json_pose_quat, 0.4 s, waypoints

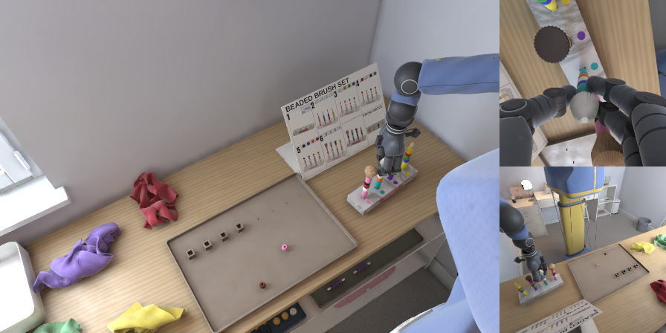R 541 -609 159, 1 0 -100, -85 52 0, 8, tips 0 -18 177, 15 13 178, -15 12 178. Base. Camera 133 215 1258, 50 -36 -79, -64 -77 -6
{"arm": {"position": [0.541, -0.609, 0.159], "rotation": [0.004, -0.488, 0.873, 0.001], "gripper": 0.008, "thumb": [0.000, -0.018, 0.177], "index": [0.015, 0.013, 0.178], "middle": [-0.015, 0.012, 0.178]}, "base": [0.000, 0.000, 0.000]}

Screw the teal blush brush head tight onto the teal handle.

{"arm": {"position": [0.541, -0.607, 0.159], "rotation": [0.003, -0.654, 0.757, 0.002], "gripper": 0.022, "thumb": [0.000, -0.024, 0.176], "index": [0.015, 0.021, 0.177], "middle": [-0.015, 0.022, 0.177]}}
